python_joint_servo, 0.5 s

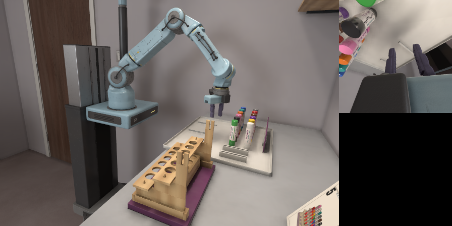R joints -13 43 -19 96 5 51 10, 605 4 127, 1 0 -100, -62 -79 -1, 35. Torso joints 590. Base. Camera 768 -894 382, -40 87 -28, 90 43 4
arm.servo_j([-0.228, 0.742, -0.330, 1.684, 0.091, 0.883, 0.175])
arm.gripper.move(0.035)
torso.move(0.590)
base.move(0.000, 0.000, 0.000)

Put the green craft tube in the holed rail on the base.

arm.servo_j([-0.096, 0.857, -0.238, 1.341, -0.085, 1.128, -0.160])
